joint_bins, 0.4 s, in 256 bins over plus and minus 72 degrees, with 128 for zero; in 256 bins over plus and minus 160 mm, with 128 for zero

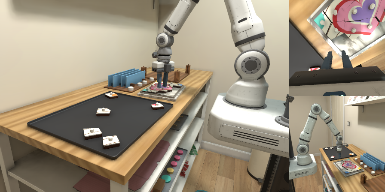R joints 5 18 131 -1 31 24, 443 -38 956, 0 -1 -100, -48 -87 1, 26. Torso joints 538. Base. Camera 107 847 1200, 42 -85 -31, -89 -45 4

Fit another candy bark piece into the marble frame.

104 131 124 128 130 148 60 128 128 128 128
